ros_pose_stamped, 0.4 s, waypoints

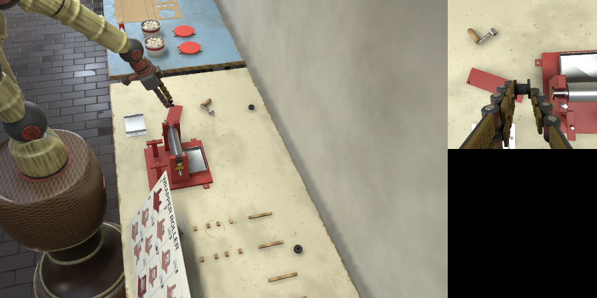R 487 160 223, 36 10 -93, 1 -99 -10, 24. Base. Camera 383 -959 1176, 20 64 -74, 97 -26 4
pose: {position: {x: 0.4866, y: 0.1603, z: 0.2230}, orientation: {x: -0.982, y: 0.004, z: -0.182, w: 0.053}}
gripper: {position: 0.0242}
base: {forward: 0.0000, left: 0.0000, turn_left: 0.000}

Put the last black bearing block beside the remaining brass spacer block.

pose: {position: {x: 0.4780, y: 0.0967, z: 0.2128}, orientation: {x: -0.985, y: 0.005, z: -0.172, w: 0.002}}
gripper: {position: 0.0155}
base: {forward: 0.0001, left: 0.0000, turn_left: 0.000}
